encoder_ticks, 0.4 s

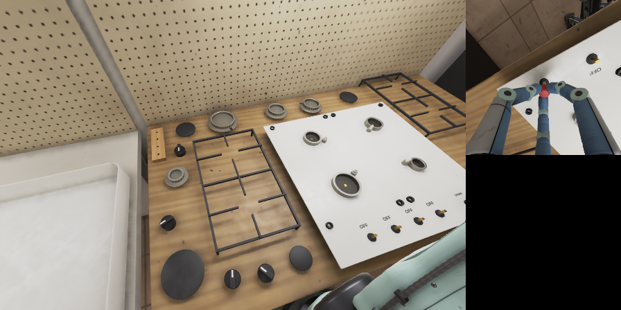R joints 83 19 97 14 63 -119, 73 -478 904, 0 1 -100, 87 50 1, 11, tips 0 -12 146, 12 7 146, -13 7 146. Torso joints 109. Base. Head -17 53. Camera 65 188 1350, 58 -18 -79, -30 -96 0
2991,2267,3156,2207,2768,694,11,0,-12,146,12,7,146,-13,7,146,109,0,0,2048,1852,2647

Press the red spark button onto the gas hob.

2986,2278,3174,2211,2739,691,8,0,7,135,-14,-6,128,13,-7,128,109,0,0,2048,1852,2647
